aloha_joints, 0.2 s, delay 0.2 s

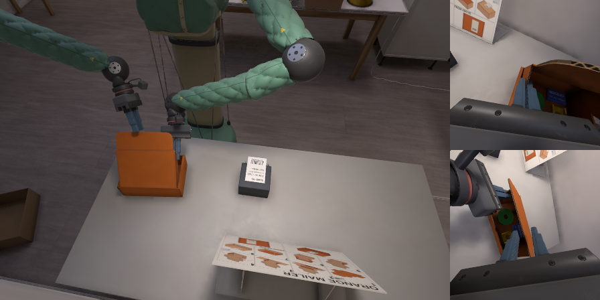R joints 100 36 -126 130 25 -53 25, 655 -30 259, 59 34 -73, 78 2 63, 26. L joints 81 31 -126 121 4 -89 129, 687 97 141, 86 12 -50, 18 -98 8, 2. Torso joints 874. Base. Camera 1189 376 959, -56 -10 -82, -13 99 -3
[1.417, 0.550, -2.193, 2.105, 0.066, -1.558, 2.244, 0.02, 1.749, 0.632, -2.208, 2.270, 0.435, -0.923, 0.445, 0.24, 0.874, 0.000, 0.000, 0.000]

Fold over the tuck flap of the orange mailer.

[1.416, 0.550, -2.193, 2.106, 0.060, -1.560, 2.248, 0.03, 1.724, 0.606, -2.215, 2.207, 0.436, -0.887, 0.399, 0.18, 0.873, 0.000, 0.000, 0.000]
